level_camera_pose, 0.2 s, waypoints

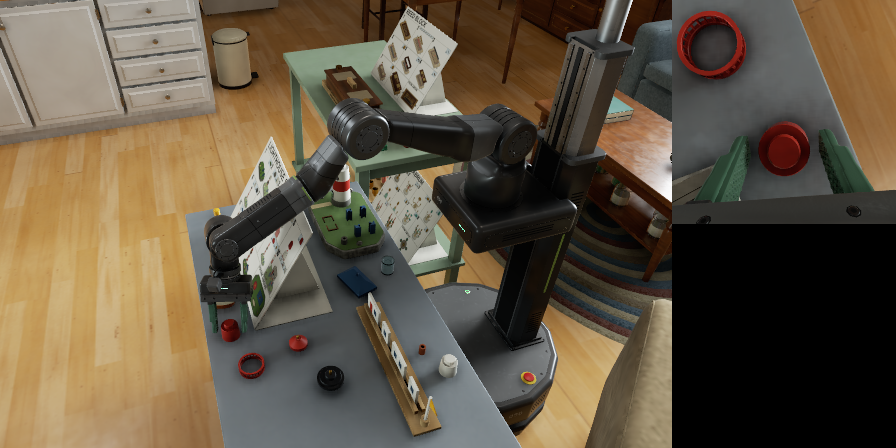R -252 970 811, 0 93 -37, -100 0 -2, 56. Base. Camera 1739, 0 63 77, 100 1 0
R437743453500593463400500498056 B500500500

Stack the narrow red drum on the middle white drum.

R437743453500593463400500498036
